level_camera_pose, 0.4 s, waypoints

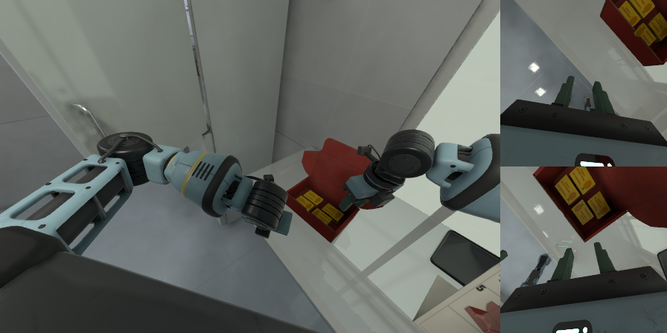R 287 389 290, -3 98 17, 97 -1 24, 39. L 54 447 263, 13 93 36, 94 0 -35, 36. Base. Head 14 40. Camera 595, 0 65 76, 100 0 0
R572597323497598517597499524039 L513612316513593536594500465036 B500500500 E500500

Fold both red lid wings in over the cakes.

B546563382
